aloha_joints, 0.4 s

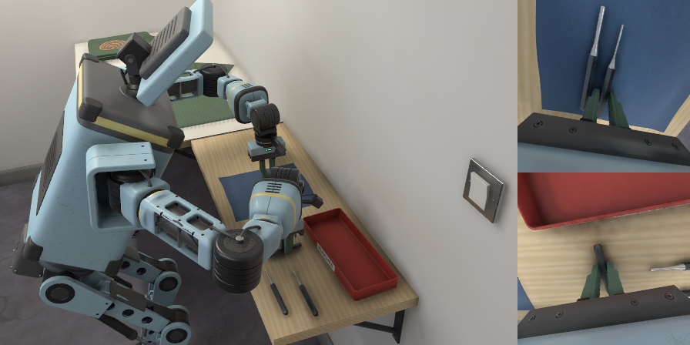R joints 113 63 -89 123 83 -87 52, 431 -284 16, 0 -1 -100, 14 -99 1, 14. L joints 116 23 -91 101 84 -88 -11, 485 62 15, 0 -1 -100, -100 -2 0, 17. Torso joints 340. Base. Camera 119 -1259 936, 21 81 -55, 96 -28 -5
[2.017, 0.408, -1.584, 1.763, 1.465, -1.530, -0.194, 0.16, 1.979, 1.096, -1.556, 2.144, 1.449, -1.515, 0.906, 0.12, 0.340, 0.000, 0.000, 0.000]

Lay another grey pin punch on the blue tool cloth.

[2.057, 0.418, -1.545, 1.780, 1.513, -1.577, -0.181, 0.35, 2.027, 1.093, -1.510, 2.150, 1.515, -1.578, 0.928, 0.10, 0.340, 0.000, 0.000, 0.000]
